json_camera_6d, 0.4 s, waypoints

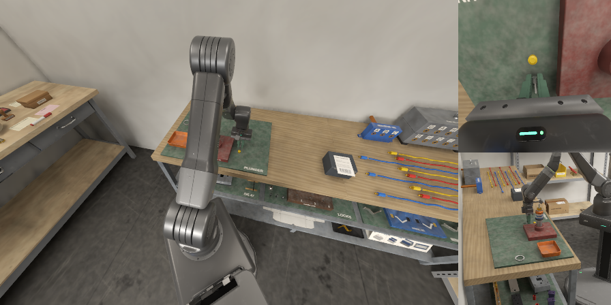R 69 -42 912, 0 64 77, -97 -18 15, 11. Base. Camera 708, 0 -63 -77
{"arm": {"position": [0.069, -0.042, 0.912], "rotation": [-0.231, 0.748, -0.622, -0.973, -0.177, 0.149], "gripper": 0.011}, "base": [0.000, 0.000, 0.000]}

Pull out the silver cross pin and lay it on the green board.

{"arm": {"position": [0.070, -0.040, 0.916], "rotation": [-0.231, 0.750, -0.620, -0.973, -0.177, 0.149], "gripper": 0.026}, "base": [0.000, 0.000, 0.000]}
